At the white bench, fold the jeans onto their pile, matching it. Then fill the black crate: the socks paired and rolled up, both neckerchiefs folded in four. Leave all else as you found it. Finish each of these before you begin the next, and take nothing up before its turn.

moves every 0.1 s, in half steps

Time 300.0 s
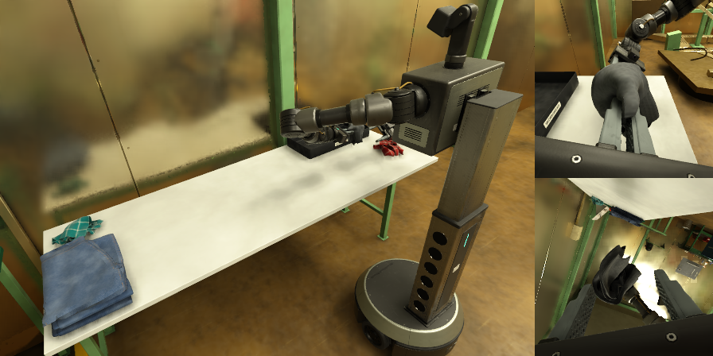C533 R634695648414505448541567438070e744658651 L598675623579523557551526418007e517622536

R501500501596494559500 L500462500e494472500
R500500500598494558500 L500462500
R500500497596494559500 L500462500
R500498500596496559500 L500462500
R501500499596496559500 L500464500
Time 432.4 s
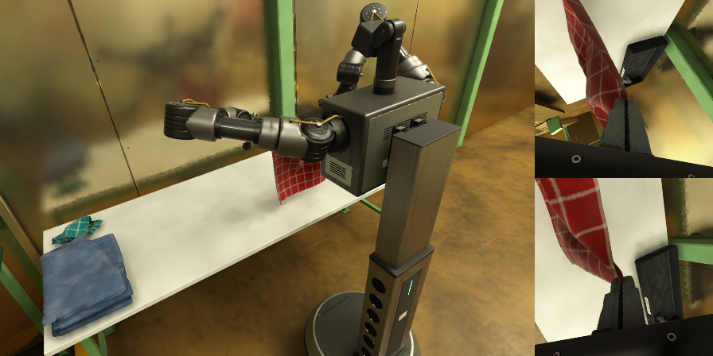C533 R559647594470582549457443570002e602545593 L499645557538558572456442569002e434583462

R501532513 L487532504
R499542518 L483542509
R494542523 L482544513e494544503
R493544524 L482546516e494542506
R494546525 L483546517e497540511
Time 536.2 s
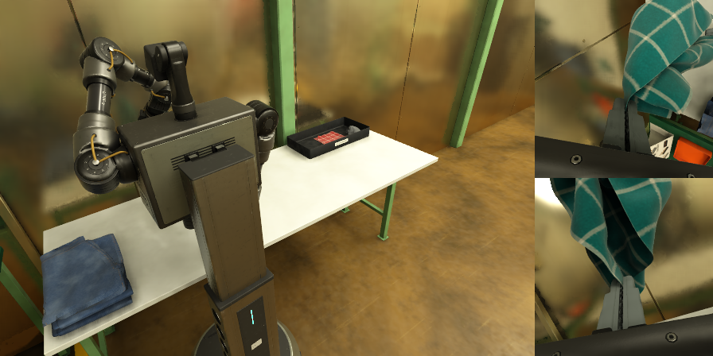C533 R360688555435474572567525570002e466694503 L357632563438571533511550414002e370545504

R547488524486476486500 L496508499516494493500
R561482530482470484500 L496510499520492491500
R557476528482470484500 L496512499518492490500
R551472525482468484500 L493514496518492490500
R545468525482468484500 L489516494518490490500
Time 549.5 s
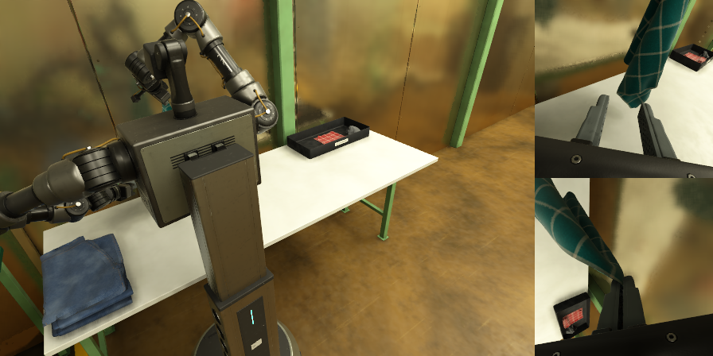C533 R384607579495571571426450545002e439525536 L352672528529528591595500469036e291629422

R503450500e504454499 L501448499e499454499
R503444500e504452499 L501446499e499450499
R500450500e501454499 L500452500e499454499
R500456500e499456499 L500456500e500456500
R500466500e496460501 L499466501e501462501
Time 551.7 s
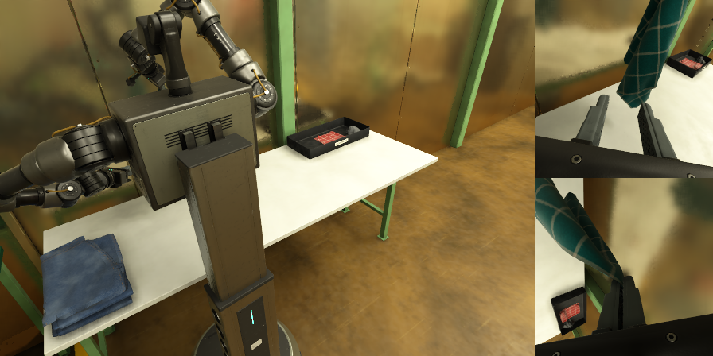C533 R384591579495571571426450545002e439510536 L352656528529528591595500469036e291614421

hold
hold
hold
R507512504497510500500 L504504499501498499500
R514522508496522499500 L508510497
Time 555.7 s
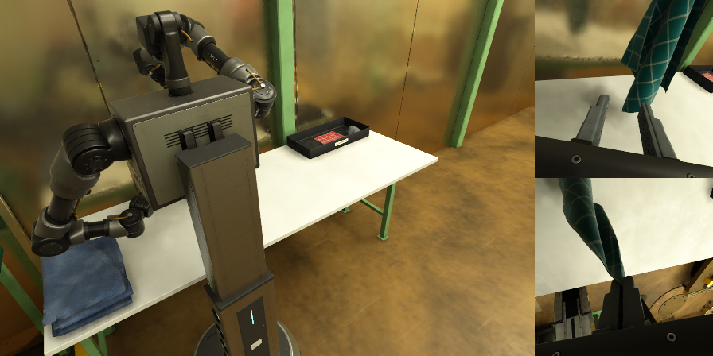C533 R406621587544590493567473569002e428538560 L380681530507524597600492495036e322659432

R504502501497526506500 L521512507500496500500
R503500500497518503500 L514508503
hold
L500500500
R499500499
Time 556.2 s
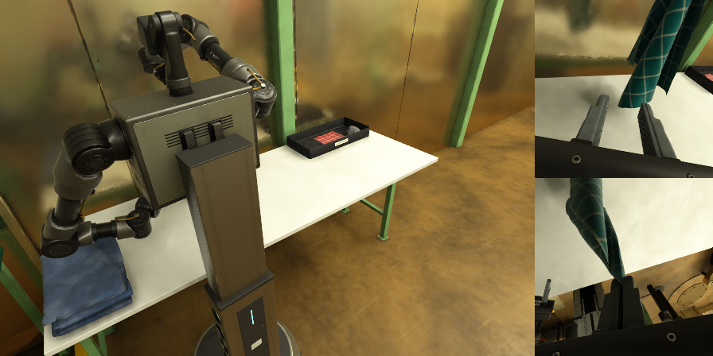C533 R406622587540590486576476560002e430538563 L383683531505524597600492496036e326662433

hold
L500500500
hold
hold
hold
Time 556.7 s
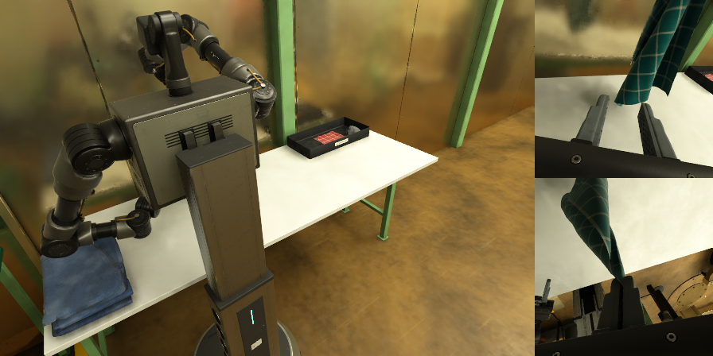C533 R406622587540590486576476561002e430538563 L383683531505524597600492496036e326662433

hold
hold
hold
hold
hold
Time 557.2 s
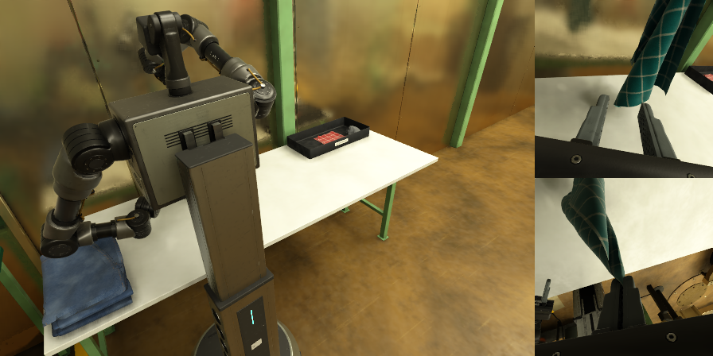C533 R406622587540590486576476561002e430538563 L383683531505524597600492496036e326662433

hold
hold
hold
hold
hold
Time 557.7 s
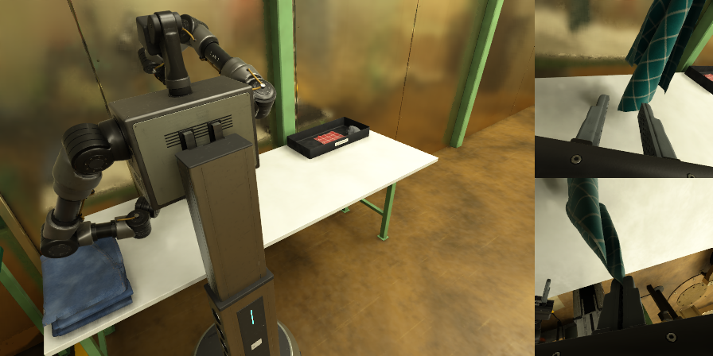C533 R406622587540590486576476561002e430538563 L383683531505524597600492496036e326662433

hold
hold
hold
hold
hold
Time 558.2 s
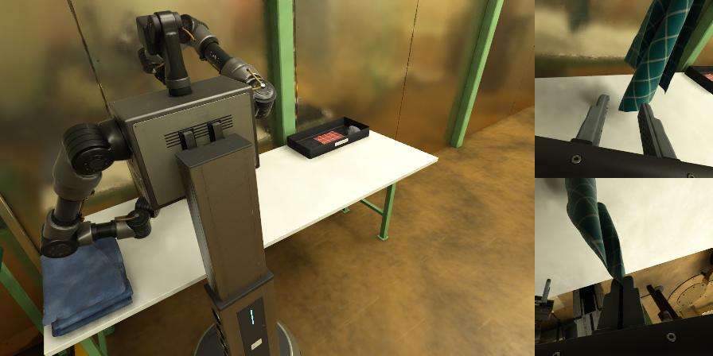C533 R406622587540590486576476561002e430538563 L383683531505524597600492496036e326662433

hold
hold
hold
hold
hold
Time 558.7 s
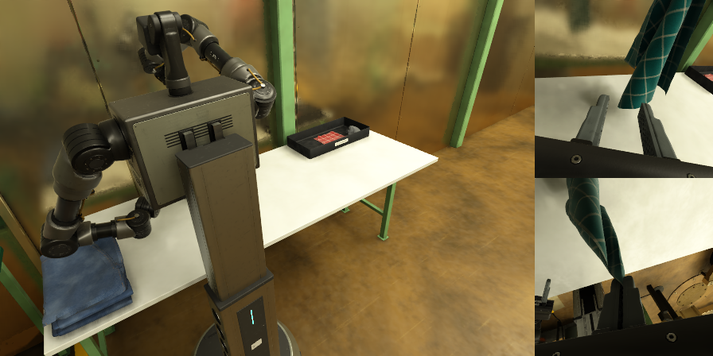C533 R406622587540590486576476561002e430538563 L383683531505524597600492496036e326662433

hold
hold
hold
hold
hold
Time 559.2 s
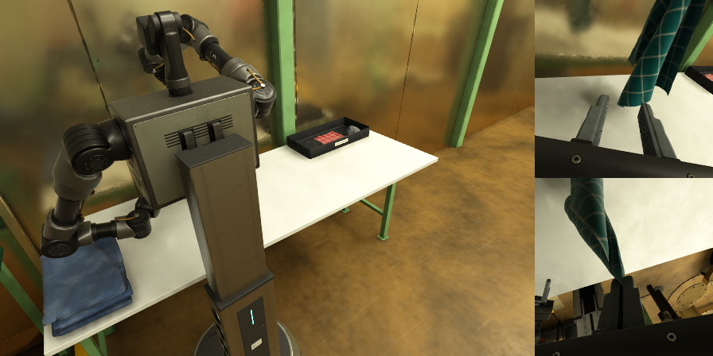C533 R406622587540590486576476561002e430538563 L383683531505524597600492496036e326662433

hold
hold
hold
hold
hold
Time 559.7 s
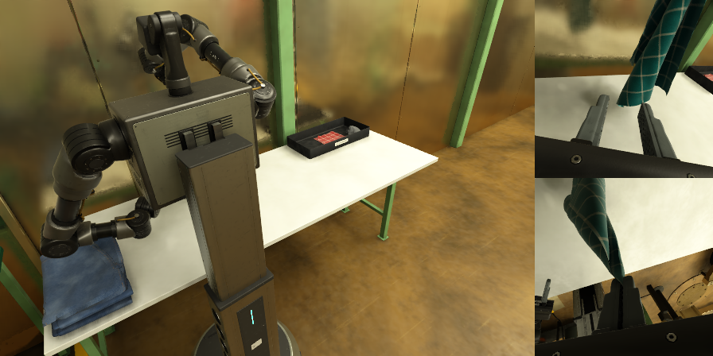C533 R406622587540590486576476561002e430538563 L383683531505524597600492496036e326662433

hold
hold
hold
hold
hold
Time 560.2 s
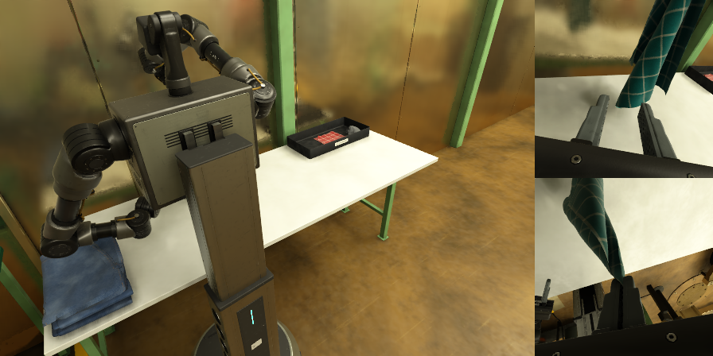C533 R406622587540590486576476561002e430538563 L383683531505524597600492496036e326662433

hold
hold
hold
hold
hold
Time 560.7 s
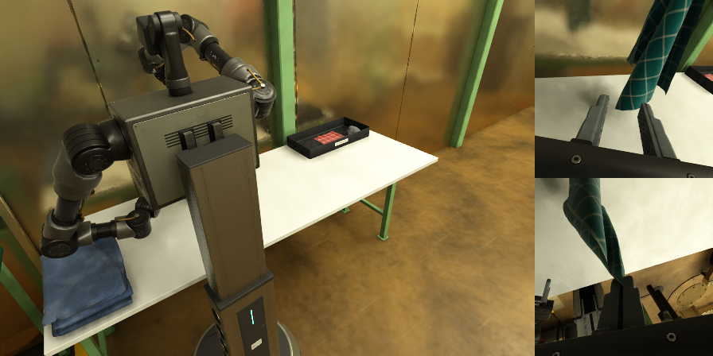C533 R406622587540590486576476561002e430538563 L383683531505524597600492496036e326662433

hold
hold
hold
hold
hold
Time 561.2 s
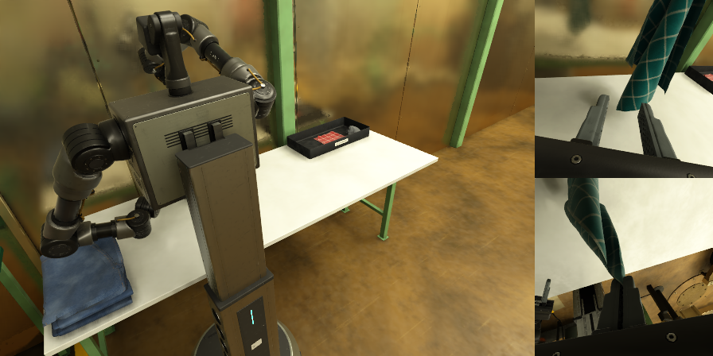C533 R406622587540590486576476561002e430538563 L383683531505524597600492496036e326662433

hold
hold
hold
hold
hold
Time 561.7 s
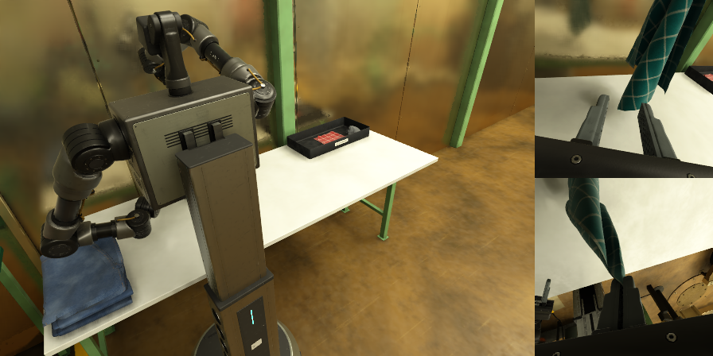C533 R406622587540590486576476561002e430538563 L383683531505524597600492496036e326662433

hold
hold
hold
hold
hold
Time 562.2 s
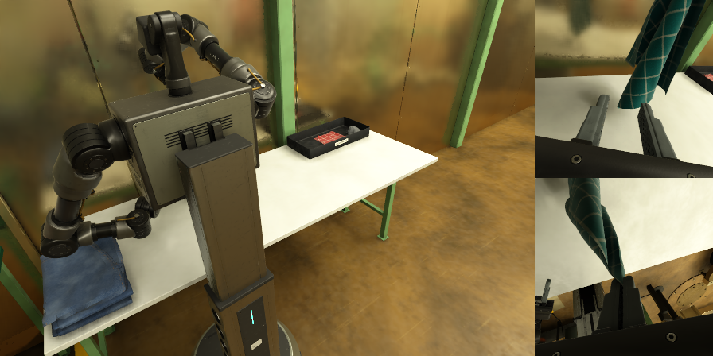C533 R406622587540590486576476561002e430538563 L383683531505524597600492496036e326662433

hold
hold
hold
hold
hold
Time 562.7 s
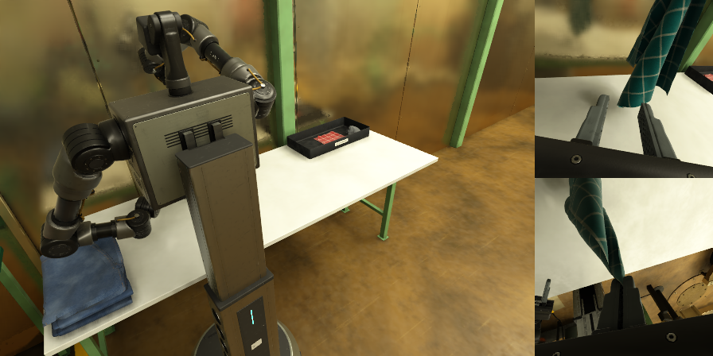C533 R406622587540590486576476561002e430538563 L383683531505524597600492496036e326662433

hold
hold
hold
hold
hold
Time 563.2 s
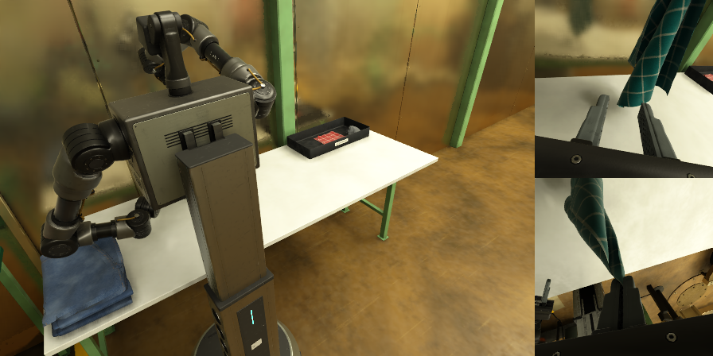C533 R406622587540590486576476561002e430538563 L383683531505524597600492496036e326662433

hold
L490502521501510499500
L479506541503520500500
L470508552503526500500
L472510551501528499500
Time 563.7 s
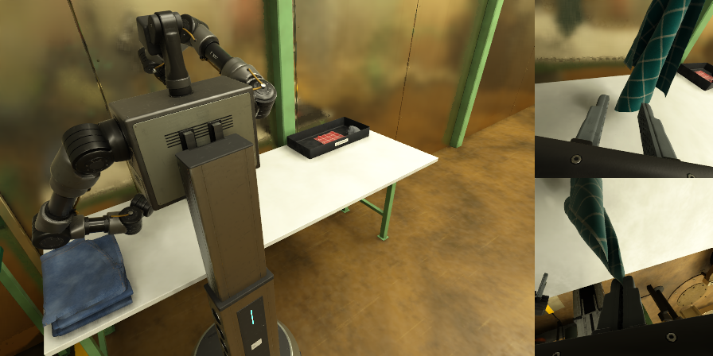C533 R406622587540590486576476561002e430538563 L380684538516522596599492486036e318655438

L472508551500528500500
L473508550500528500500e455440545
L473506550500528500500
L473508550500528500500
L473508550500528500500
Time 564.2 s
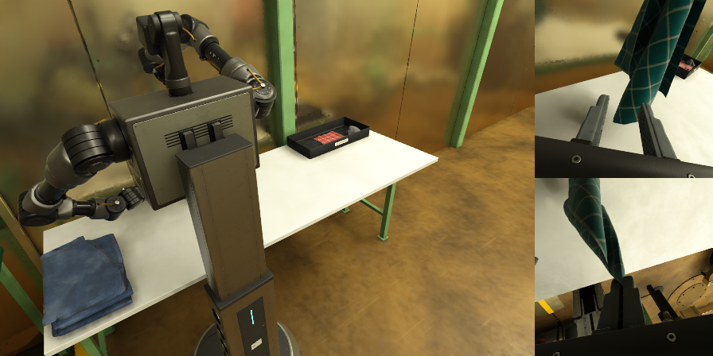C533 R406622587540590486576476561002e430538563 L373686551538521590592491463036e308641449

L473506547501526499500
L483504528500516500500
L496502510
hold
hold
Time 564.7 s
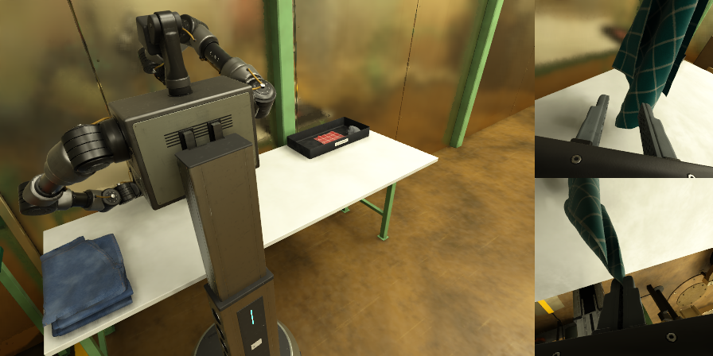C533 R406622587540590486576476561002e430538563 L370687557549521585587491452036e306637455

hold
hold
hold
hold
hold
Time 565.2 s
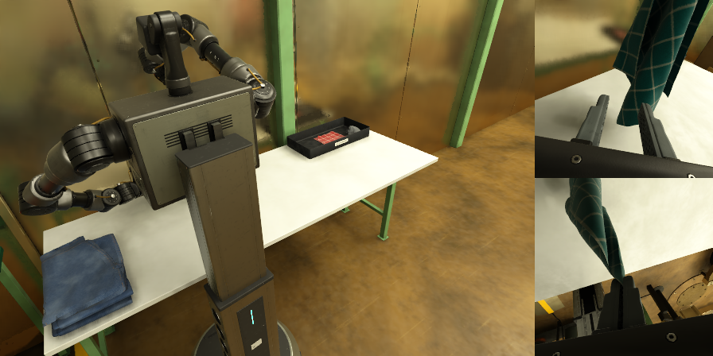C533 R406622587540590486576476561002e430538563 L370687557549521585587491452036e306637455

hold
hold
hold
hold
hold
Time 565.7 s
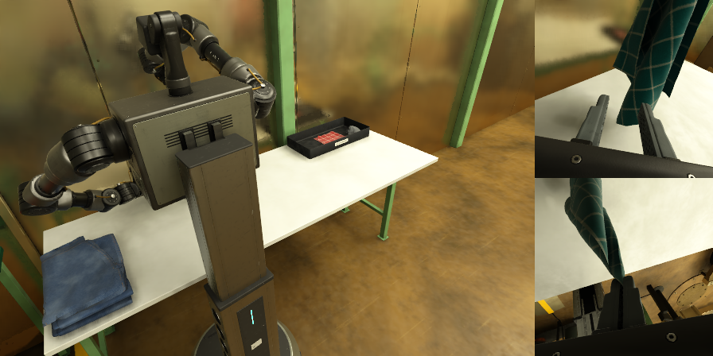C533 R406622587540590486576476561002e430538563 L370687557549521585587491452036e306637455

hold
hold
hold
hold
hold
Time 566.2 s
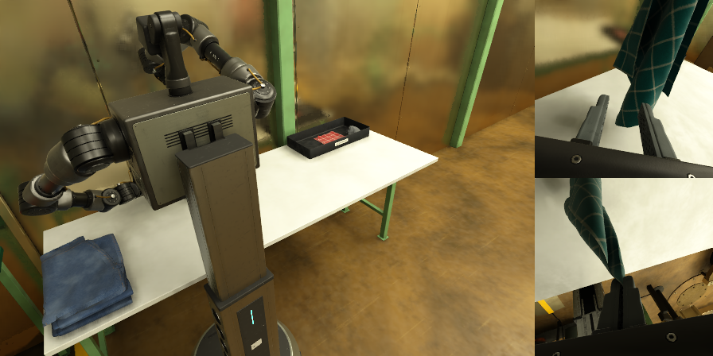C533 R406622587540590486576476561002e430538563 L370687557549521585587491452036e306637455

hold
hold
hold
hold
hold
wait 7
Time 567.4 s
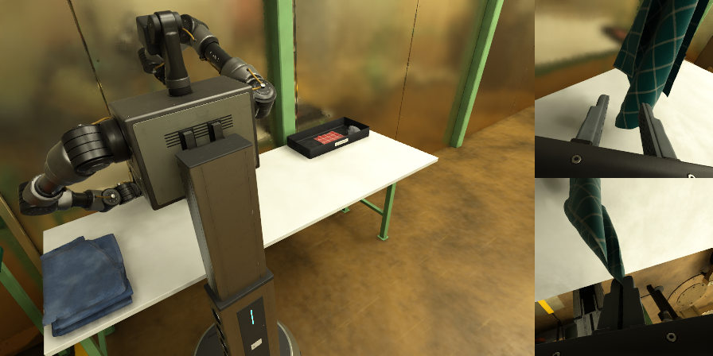C533 R406622587540590486576476561002e430538563 L370687557549521585587491452036e306637455

L527504482501494499500
L554510466501488499500
L571514460500484500500
L571512466501484501500
L569514473500484500500e547554493
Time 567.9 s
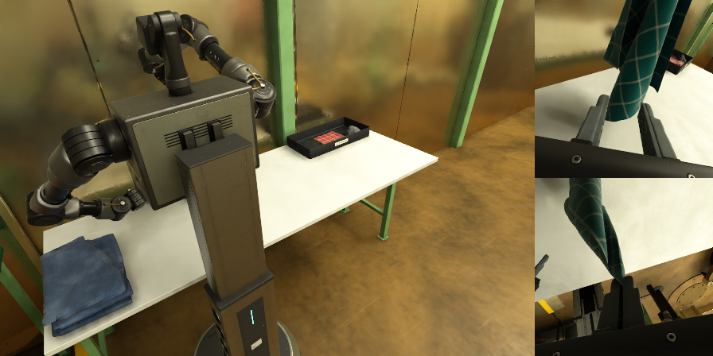C533 R406622587540590486576476561002e430538563 L382689550541520589591492460036e312646451

L564514482500482500500e552554499
L558514493500482500500
L554516500500484500497
L548516511501484499497
L545516517501484499497
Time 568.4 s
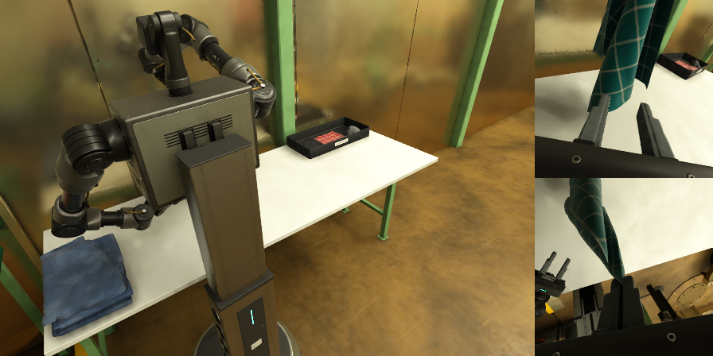C533 R406622587540590486576476561002e430538563 L396693549527520594596491474033e327659451

L547514524500484500500
L547514530501484501500
L551516534501484501500
L554516537500484500500
L555516541500484500500
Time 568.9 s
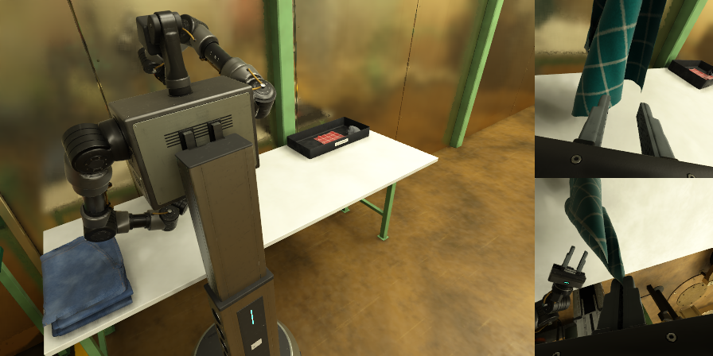C533 R406622587540590486576476561002e430538563 L409697556514520597599492487033e348669457

L557516545501484499500e598518538
L557516548501484499500
L554516548500486500500
L535510532
L516504513500496500500
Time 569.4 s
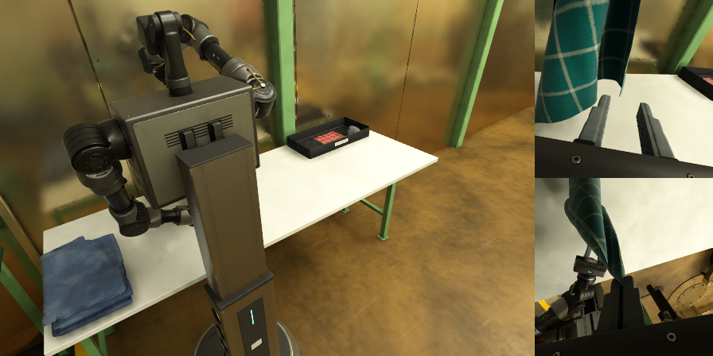C533 R407622587540590486576476561002e430538563 L422701568503519598600491499033e371672465

hold
L497500497500500500500
hold
hold
hold
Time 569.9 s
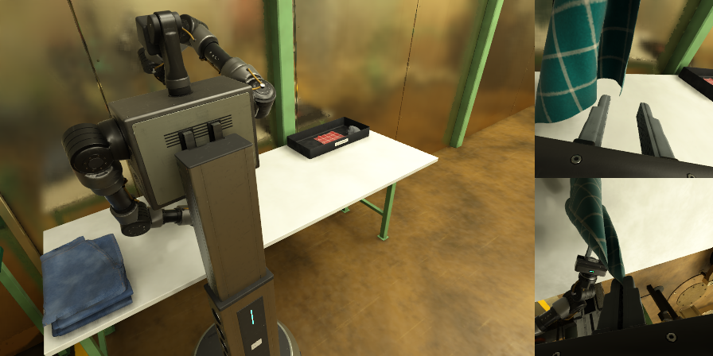C533 R406622587540590486576476561002e430538563 L422701567502519598600491499033e371672465

hold
hold
hold
hold
hold
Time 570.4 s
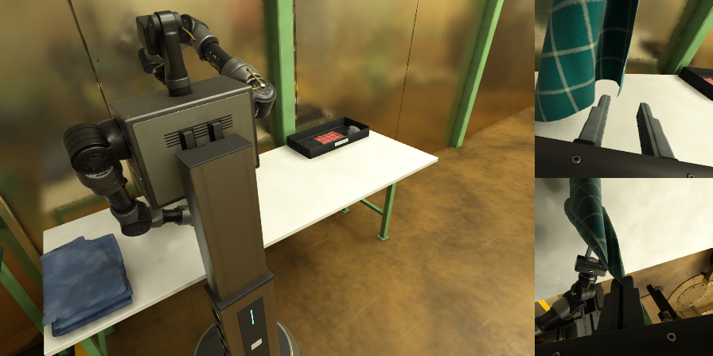C533 R406622587540590486576476561002e430538563 L422701567502519598600491499033e371672465

hold
hold
L499502510
L494504520
L493504527
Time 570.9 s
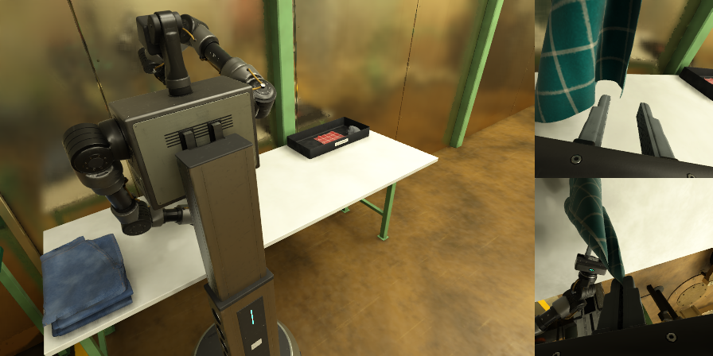C533 R406622587540590486576476561002e430538563 L421702569502519598600491499033e372672466

L494504528
L497504528
L499506527500500500497
L499504527500500500497
L500504525
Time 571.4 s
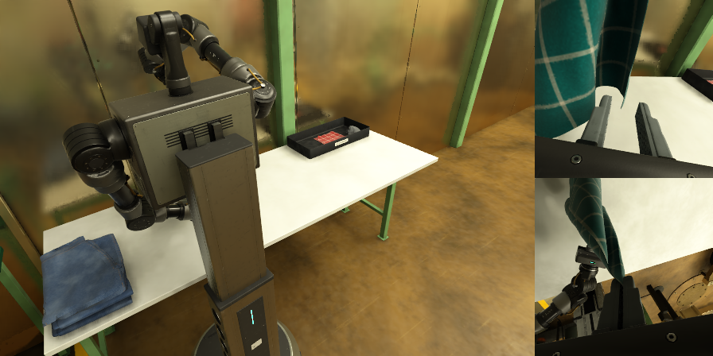C533 R406622587540590486576476561002e430538563 L420703577502518598600491499030e374670470

L500502517e501490521
Le492488523
L499500501e487486524
L499502510e496488521
L500504520
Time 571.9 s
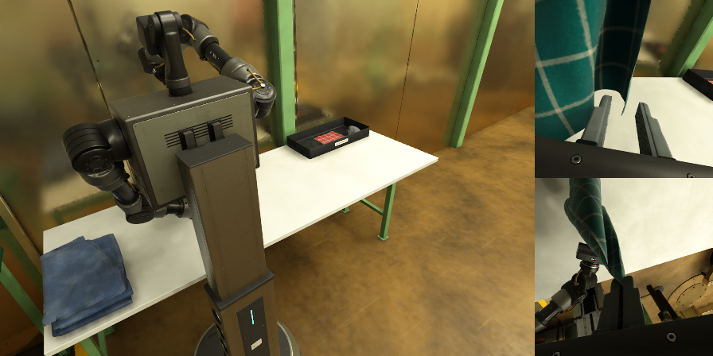C533 R406622587540590486576476561002e430538563 L420703579502518598600491499030e373667476

L501502518
hold
hold
hold
hold
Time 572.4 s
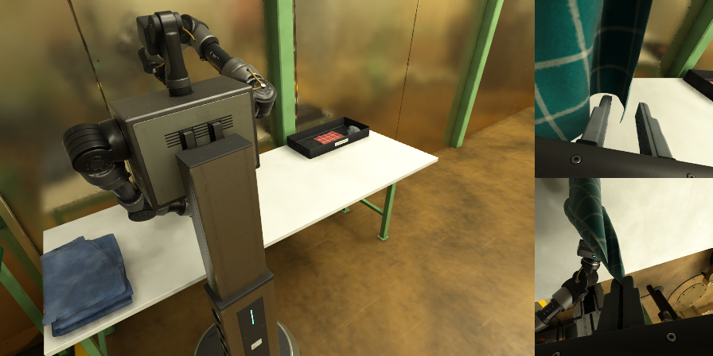C533 R406622587540590486576476561002e430538563 L421704582502519598600491499030e375666477

hold
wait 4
L500500500500500500470
hold
hold
hold
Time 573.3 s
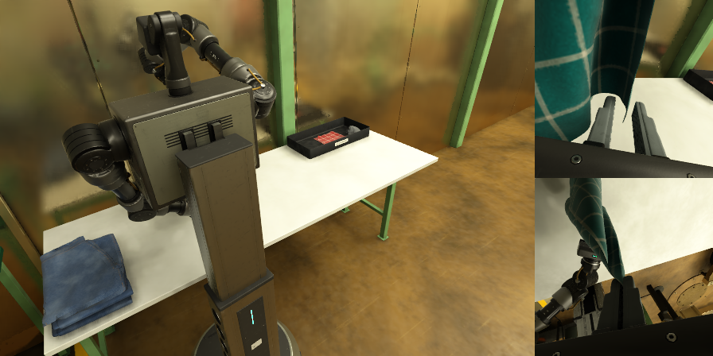C533 R406622587540590486576476561002e430538563 L420704582502519598600491499014e375666477

hold
hold
hold
hold
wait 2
R501496501496508507500e523490514 L500474466494506497500
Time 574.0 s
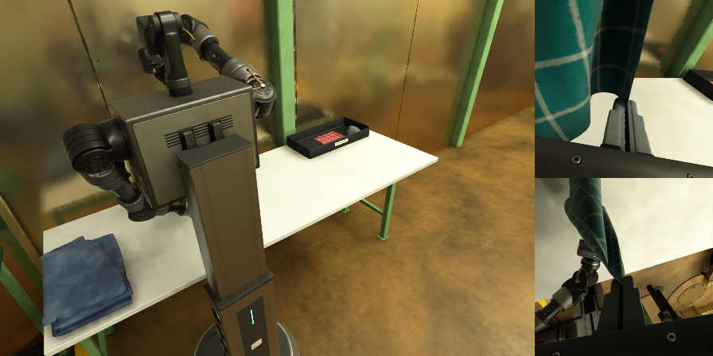C533 R406622587540591485576476560002e430538563 L421703582503519598600491499002e375666477

R506494503492518514500 L498446434486512494500
R506494503489524517500 L494432418483514492500
R506496503489522517500 L491434424484514493500
R506496503489522517500 L486436429484514493500
R506498503489524517500 L479436436484516493500
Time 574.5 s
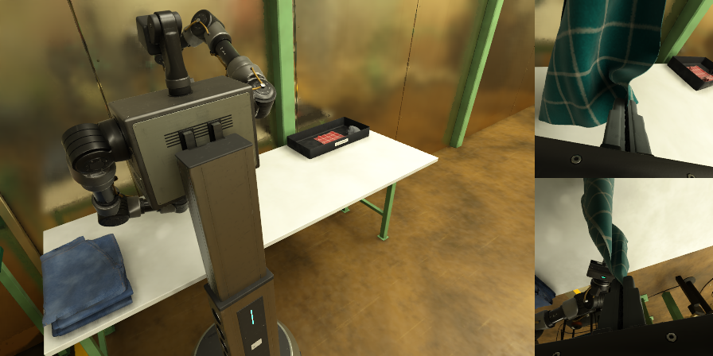C533 R408621588524593472587491548002e443537573 L419689564514531594598485490002e352665470

R506500503487524518500 L469438443484514499500
R506500500486524520500 L457442449483512506500
R507502499486526520500e592520549 L449444455483510514500e415450500
R510506496484528521500 L442444456486510520500e414440504
R511508494486528523500 L438446458486510523500
